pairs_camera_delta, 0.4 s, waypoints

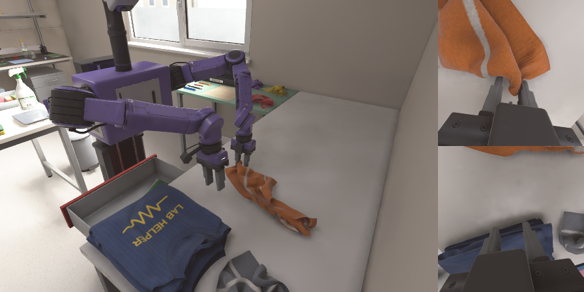R -13 121 793, 9 89 44, 74 24 -63, 40. L 101 78 1070, 0 86 51, -86 -26 44, 29. Base. Camera 1416, 0 -86 -50

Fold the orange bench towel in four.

R: position x=-6 y=-27 z=+58 rotation rx=+2.7 ry=+12.7 rz=+8.6 | L: position x=+32 y=-38 z=-12 rotation rx=-0.1 ry=+7.6 rz=+4.5 grip=+5 | base forward=+0 left=+0 turn_left=+0.0
